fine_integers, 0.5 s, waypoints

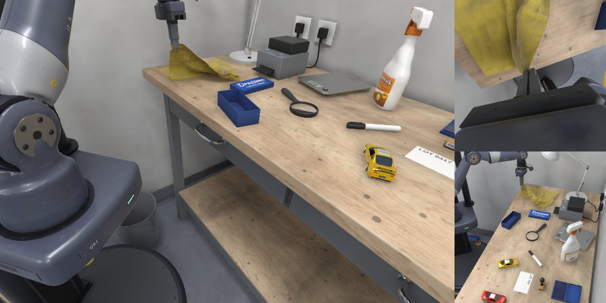R 90 560 1024, 10 -7 -99, 76 -63 12, 2. Camera 466 -232 1224, -18 79 -59, 97 25 4
8977,55990,102439,27462,12887,880,188

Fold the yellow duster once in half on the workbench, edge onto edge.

1549,61764,99077,26859,12587,1341,0
